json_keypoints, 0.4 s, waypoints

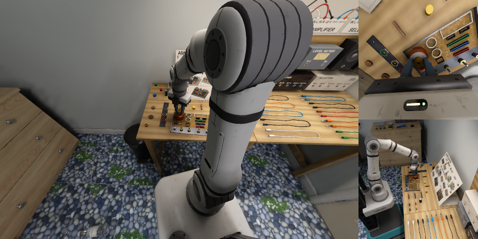R 459 17 65, 0 0 -100, -73 -68 0, 30. Base. Head -14 50. Camera -2 132 552, 62 -15 -77, -24 -97 0
{"arm": {"points": [458.3, 16.4, 185.0, 477.0, 33.8, 65.1, 440.4, -0.6, 64.9]}, "base": [0.0, 0.0, 0.000], "head": [-0.243, 0.874]}

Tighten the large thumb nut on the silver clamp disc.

{"arm": {"points": [458.3, 16.1, 184.9, 456.5, 41.7, 65.0, 460.3, -8.4, 64.8]}, "base": [0.1, 0.0, 0.000]}
